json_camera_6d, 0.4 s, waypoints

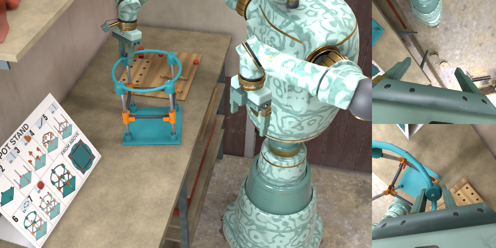R -221 -240 1749, -10 84 54, -71 -44 56, 36. L 171 -12 1291, 3 75 66, 57 53 -63, 110. Base. Camera 1228, -4 -75 -66
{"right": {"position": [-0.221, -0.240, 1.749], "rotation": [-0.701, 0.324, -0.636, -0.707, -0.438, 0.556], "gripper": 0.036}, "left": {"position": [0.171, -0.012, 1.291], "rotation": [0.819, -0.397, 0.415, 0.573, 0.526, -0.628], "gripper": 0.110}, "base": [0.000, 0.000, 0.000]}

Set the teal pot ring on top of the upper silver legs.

{"right": {"position": [-0.220, -0.236, 1.764], "rotation": [-0.702, 0.307, -0.643, -0.707, -0.415, 0.573], "gripper": 0.026}, "left": {"position": [0.171, -0.012, 1.291], "rotation": [0.819, -0.397, 0.415, 0.574, 0.526, -0.628], "gripper": 0.110}, "base": [0.000, 0.000, 0.000]}
